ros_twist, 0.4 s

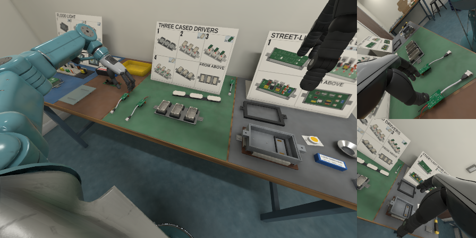R 455 -12 334, 0 0 -100, 100 0 0, 96, tips 15 -12 123, 21 106 124, 4 106 125. L 482 538 75, 2 -5 -100, -28 96 -5, 47, tips 16 -16 125, 22 -78 126, 4 -78 126. Base. Camera 201 44 411, 56 37 -74, 56 -83 0

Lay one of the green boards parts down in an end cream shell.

right_twist: {linear: {x: 0.000, y: 0.000, z: 0.000}, angular: {x: 0.00, y: 0.00, z: 0.00}}
right_gripper: {position: 0.096}
right_thumb: {thumb_x: 0.000, thumb_y: 0.000, thumb_z: 0.000}
right_index: {index_x: 0.000, index_y: 0.000, index_z: 0.000}
right_middle: {middle_x: 0.000, middle_y: 0.000, middle_z: 0.000}
left_twist: {linear: {x: -0.010, y: 0.043, z: -0.054}, angular: {x: 0.00, y: 0.01, z: 0.01}}
left_gripper: {position: 0.047}
left_thumb: {thumb_x: 0.000, thumb_y: 0.000, thumb_z: 0.000}
left_index: {index_x: 0.000, index_y: 0.000, index_z: 0.000}
left_middle: {middle_x: 0.000, middle_y: 0.000, middle_z: 0.000}
cmd_vel: {linear: {x: 0.000, y: 0.000}, angular: {z: 0.000}}
